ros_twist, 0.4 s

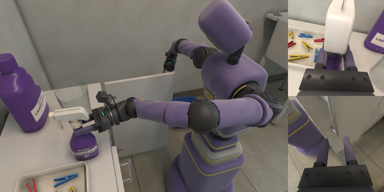R 125 -448 704, 51 72 -48, 82 -58 -1, 30. L 620 63 947, 99 14 -9, 14 -99 0, 28. Camera 524 456 1381, -20 -73 -66, -96 26 0

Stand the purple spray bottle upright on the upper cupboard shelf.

right_twist: {linear: {x: 0.001, y: 0.000, z: 0.000}, angular: {x: 0.00, y: 0.00, z: 0.00}}
right_gripper: {position: 0.030}
left_twist: {linear: {x: -0.001, y: 0.000, z: 0.045}, angular: {x: 0.00, y: 0.00, z: 0.00}}
left_gripper: {position: 0.000}
